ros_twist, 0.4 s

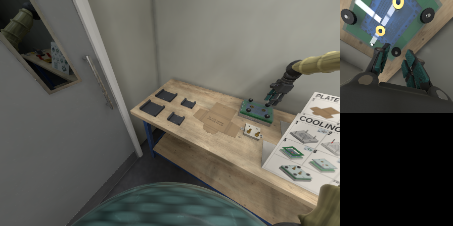R 788 -685 106, 1 0 -100, 99 -15 1, 42. Base. Camera 132 2 598, 72 3 -70, 4 -100 0

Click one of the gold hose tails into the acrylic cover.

twist: {linear: {x: 0.000, y: 0.001, z: -0.034}, angular: {x: 0.00, y: 0.00, z: 0.00}}
gripper: {position: 0.042}
cmd_vel: {linear: {x: 0.000, y: 0.000}, angular: {z: 0.000}}
